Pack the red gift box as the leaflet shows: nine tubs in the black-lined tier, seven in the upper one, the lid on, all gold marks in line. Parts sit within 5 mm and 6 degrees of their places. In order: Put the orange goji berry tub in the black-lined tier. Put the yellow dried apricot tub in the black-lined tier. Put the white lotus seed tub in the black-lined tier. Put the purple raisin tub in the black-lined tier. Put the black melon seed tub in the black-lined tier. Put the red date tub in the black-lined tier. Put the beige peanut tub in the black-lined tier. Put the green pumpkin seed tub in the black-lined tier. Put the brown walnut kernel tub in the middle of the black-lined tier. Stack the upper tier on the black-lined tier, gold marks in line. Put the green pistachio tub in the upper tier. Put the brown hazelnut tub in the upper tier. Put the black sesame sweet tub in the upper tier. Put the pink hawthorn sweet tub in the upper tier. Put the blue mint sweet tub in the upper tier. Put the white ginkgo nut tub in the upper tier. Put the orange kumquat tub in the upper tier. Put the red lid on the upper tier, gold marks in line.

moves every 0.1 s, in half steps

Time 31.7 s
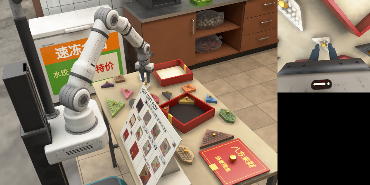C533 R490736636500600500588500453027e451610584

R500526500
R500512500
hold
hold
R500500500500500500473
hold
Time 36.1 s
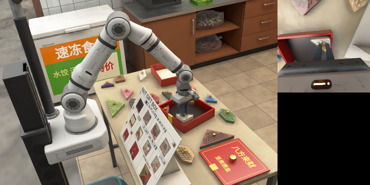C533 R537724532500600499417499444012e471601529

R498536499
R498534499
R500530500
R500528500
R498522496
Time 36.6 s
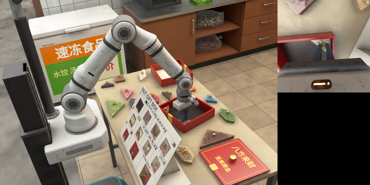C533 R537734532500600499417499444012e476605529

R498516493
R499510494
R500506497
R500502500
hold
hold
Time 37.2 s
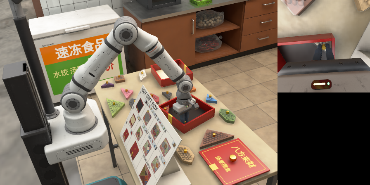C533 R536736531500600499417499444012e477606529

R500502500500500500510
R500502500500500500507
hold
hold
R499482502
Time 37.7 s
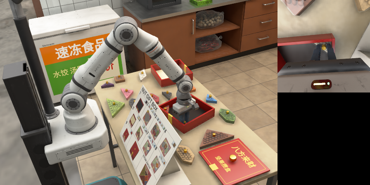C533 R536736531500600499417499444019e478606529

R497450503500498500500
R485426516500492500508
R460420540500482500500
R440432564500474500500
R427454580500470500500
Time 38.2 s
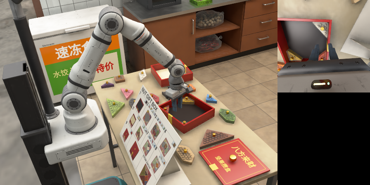C533 R529720539500600499424500435027e464595532

R419474586500466503500
R417486590500462503500
R415494591502460501500
R415498591502458501500
R415500591502456501500
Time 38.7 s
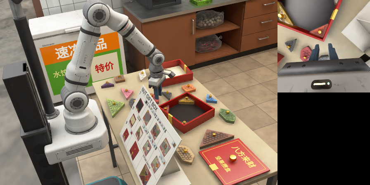C533 R504716566500600499456499410027e448588541

R415502591500454500500
R415502591500452500500
R414500593502452501500
R414500593502452501500
R415500591502450501500
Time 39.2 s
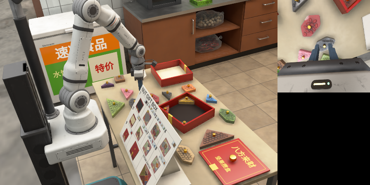C533 R481716590501600499499499400027e437586550

R415500591502450501500
R414502593502452501500
R414502593502452501500
R414502593500454503500
R416500594500456503500
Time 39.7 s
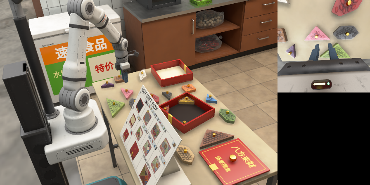C533 R461716613501600499538499408027e429588560

R416502594502456501500
R414504593502458501500
R415506591502462501500
R415510591502466501500
R418516588502468501500
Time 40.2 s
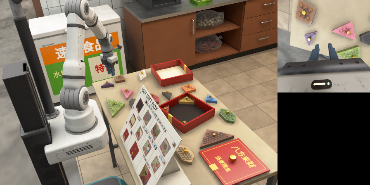C533 R436717639501600499571499430027e421593574

R431522575502474501500
R450530555502482501500
R472528531500490503500
R489516514
hold
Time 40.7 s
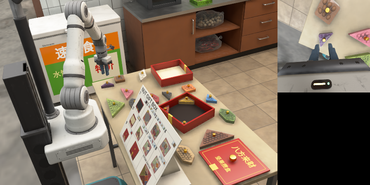C533 R427723650500600499579500439027e417599584

hold
R501528498501498498500
R503556497
R501564498500498500500
R501554498
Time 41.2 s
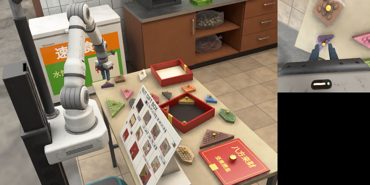C533 R427732649500600500580500440027e418603589

R500540497
R500526500
R500514500
hold
hold
R500498500500500500473
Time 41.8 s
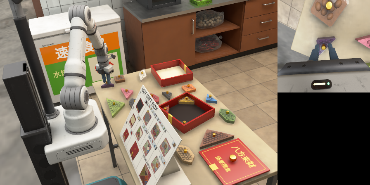C533 R427739649500600500580500440027e418606593

hold
hold
hold
hold
hold
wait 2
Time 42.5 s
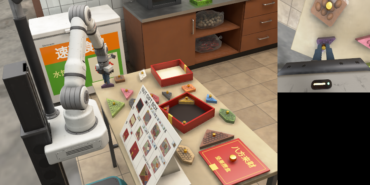C533 R427738649500600500580500440012e418606593

R503466497
R512432492
R540418473502510501500
R569426453500520500500
R591446440500526500500
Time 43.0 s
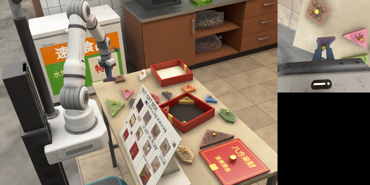C533 R435723644500600501575501434012e421597581

R600466432498532499500
R605484428498536499500
R607492429498538499500
R608496428498542499500
R606500427498544499500
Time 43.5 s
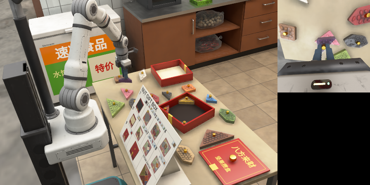C533 R463718624500600500549500413012e432592568

R608502428500546500500
R608500428498548499500
R608500428498548499500
R608500428498548499500
R608502428498550499500
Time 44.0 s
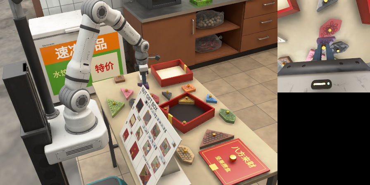C533 R492718605500600500507500400012e445592560

R608502428498550499500
R608500428498550499500
R608500428498550499500
R608502428500548497500
R608502428501548498500
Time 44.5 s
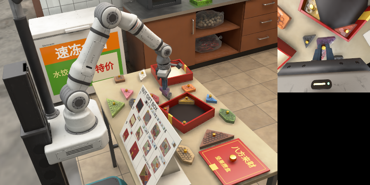C533 R517718587500600500466500406012e459597552

R608500428500546500500
R608502428498542499500
R606502427498540499500
R606502427498538499500
R605504428498534499500
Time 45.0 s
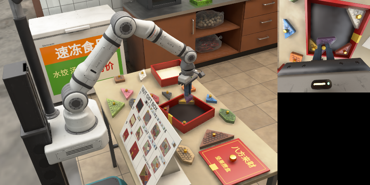C533 R549718565500600500429500430012e476607544

R598508433500530500500
R579512448501522498500
R556516463500514497500
R528510482498506499500
hold
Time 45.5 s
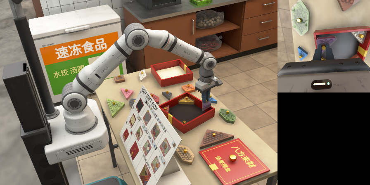C533 R567721553500600500417500444012e487618539

R500498500
hold
R500502500
R499512502
R499520502
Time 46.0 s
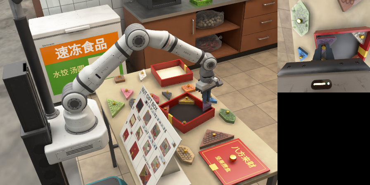C533 R567722553500600500417500444012e487618539

R500526503
R502530501
R500532500
R498532499
R498530499
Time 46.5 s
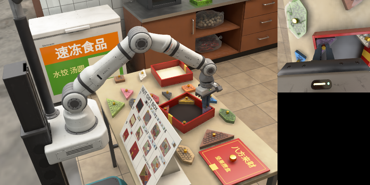C533 R568730553500600500417500444012e490622540

R501528498
R504520498
R506514499
R503510500
R500506500
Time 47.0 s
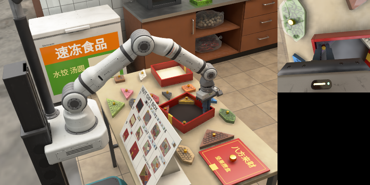C533 R568736553500600500417500444012e492625540

R500502500
hold
hold
R500498500501500498510
R500498500501500498507
hold
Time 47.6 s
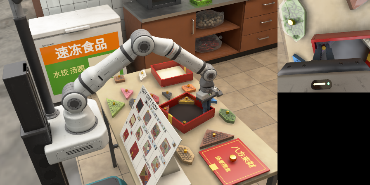C533 R568736553500600500417500444016e492625540

R500500500
R500494500
R497468500
R489438504500500500508
R453428516502496501500
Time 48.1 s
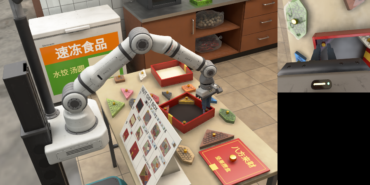C533 R568729553500600500417501444019e490621540

R418438531502492501500
R392458541502490501500
R384478545502488504500
R381492545503486505500
R381498545503486505500
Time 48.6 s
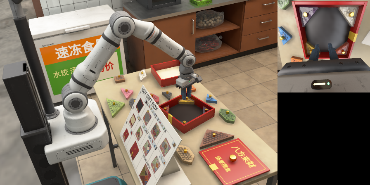C533 R540720564499600502423500436027e471603543

R380498546503486503500
R380500546503484503500
R378500545503484505500
R380500546503486505500
R380500546503486505500
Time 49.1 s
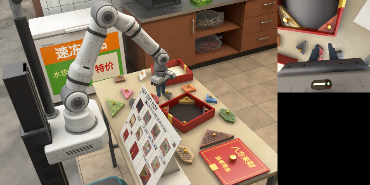C533 R511720575496600504432500427027e454592547

R381500545503486505500
R384504545502488504500
R388506543502490504500
R413512534503492503500
R440516523503496503500
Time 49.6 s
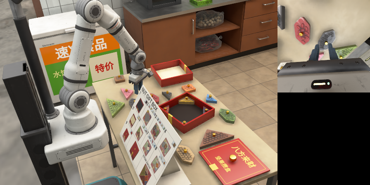C533 R478721587493600506441500419027e440587550

R470512512
R491504505
hold
hold
R498528499
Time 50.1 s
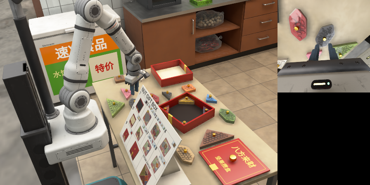C533 R474723589492599506442500419027e439587551

R495554496
R494564498499498502500
R494556501
R496540502500500500500
R499526502
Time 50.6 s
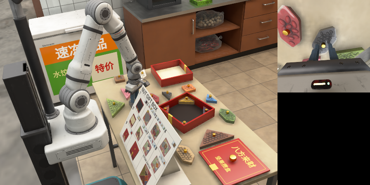C533 R473737589491599506442499418027e448594560

R500512500
hold
hold
R500500500500500500473
hold
hold
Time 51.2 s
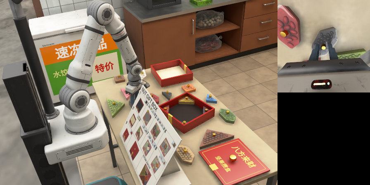C533 R473738589491599506442499418023e450595561

hold
hold
hold
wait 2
R500468500
R508436499500496500500
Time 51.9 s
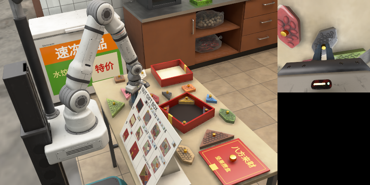C533 R473736589491599506442499418013e448594559

R534420489501476498500
R563422479500452500500
R581444476499434502500
R586468474500424500500
R583484475498420499500
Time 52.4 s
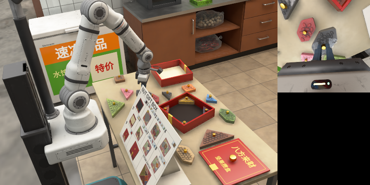C533 R489719584489599502485500401013e446590550

R580490475498422499500
R577496478498422499500
R577500478500420500500
R579502476500420500500
R581502476500422497500
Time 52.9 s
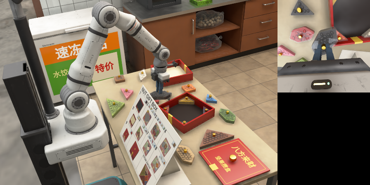C533 R511718577490599494556500417013e457595550

R587502475500422497500
R591506474500426500500
R577512478500442500500
R555516483500462497500
R528508492500480497500
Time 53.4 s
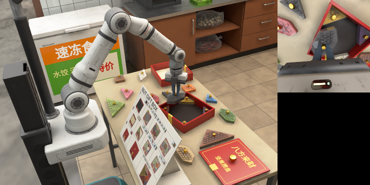C533 R532721571496599490593500462013e468602550

hold
R500500500
hold
hold
hold
R497510500
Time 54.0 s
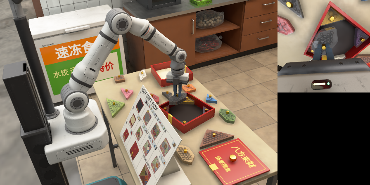C533 R533721571496599490594500465013e469603550

R497522497500502500500
R498528499
R500528500
R499530502
R500532500
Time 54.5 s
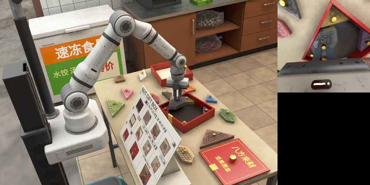C533 R532730571496599490593500464013e472606551

R500530500
R498526499
R499520502
R497514503
R497510503
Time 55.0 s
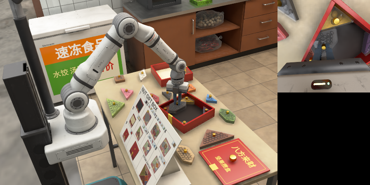C533 R532736571496599490593500464013e475609553

R499506502
hold
hold
R500500500500500500510
R500500500500500500506
hold
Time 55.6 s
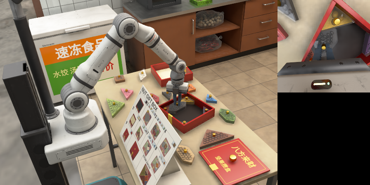C533 R532736571496599489593500464013e476610553

hold
R500496500
R500472500
R495446503500498500508
R474432520497486500500
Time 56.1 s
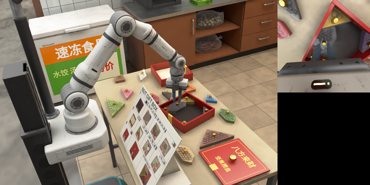C533 R531729572496599489594500466019e473607552

R450434542496472502500
R432452561496462502500
R423474569493454502500
R419490574492450501500
R419498574493450499500
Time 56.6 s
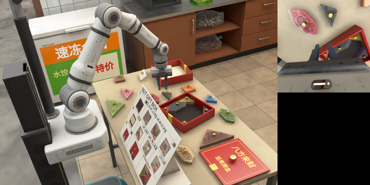C533 R512720590502598483600499506027e458598559

R422504571494454501500
R427506564494460501500
R445512551497472500500
R462516534500484500500
R482512516500494500500
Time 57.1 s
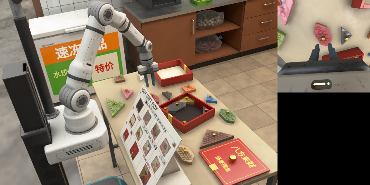C533 R498722603507598481595500532027e449598567

hold
hold
hold
R502526494
R506552489
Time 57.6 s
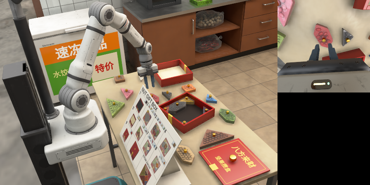C533 R497725603507598480594500533027e450599569

R507562488
R504554488
R500540490500500500500
R502526494
R501512498
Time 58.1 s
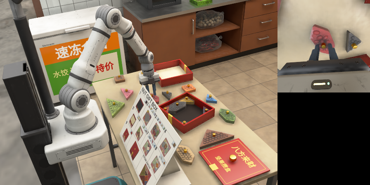C533 R498738600507598480595500533027e456605573

hold
hold
R500500500500500500473
hold
hold
hold
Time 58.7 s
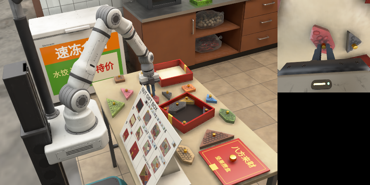C533 R498738600507598480595500533013e456605573

hold
hold
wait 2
R501466498
R504434493500504500500
R511424473500530500500
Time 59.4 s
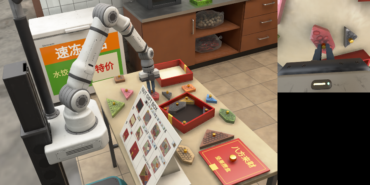C533 R499729599506598480596500529013e453601570

R520434457500556500500
R525452453500572500500
R524468452499578502500
R522480454499580502500
R523488456500580500500
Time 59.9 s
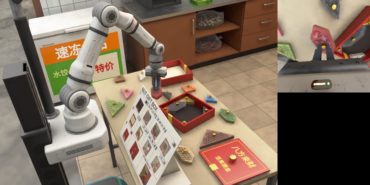C533 R505719587493598480595500467013e455597559

R520492460500580500500
R520492462500580500500
R520494462500580500500
R520496462500580500500
R522498464500580500500
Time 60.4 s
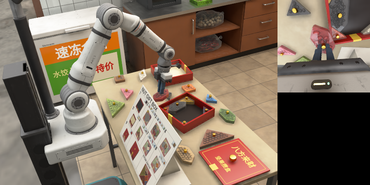C533 R511718576481598492539500408013e460597551

R522500464500580500500
R522500464500580500500
R522498464500580500500
R525498463500580500500
R526500462500580500500
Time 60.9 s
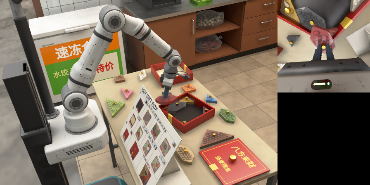C533 R517718566480598507464500407013e463597543

R527502460500580500500
R528502459500580500500
R529502454500580500500
R532504451500578500500
R532510451501568498500
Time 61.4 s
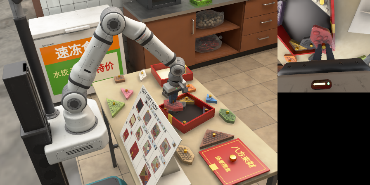C533 R524719555489598518413500450013e465596534

R530514457498556499500
R516508474498532499500
R504502493500510500500
hold
R500500500500500500500
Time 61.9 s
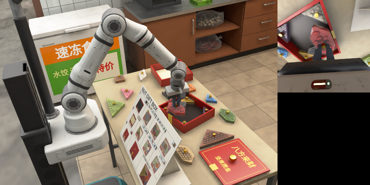C533 R528721549495598520403500475013e466597531

R500502500
R500512500
R499522502
R499528502500502503500
R500528500
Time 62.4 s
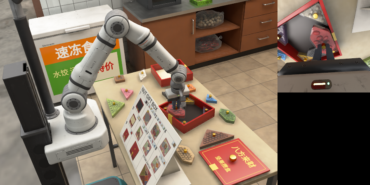C533 R528726550494598520403499476013e469599531

R498530499500500500500
R498532499
R498530499
R500526500
R497520500
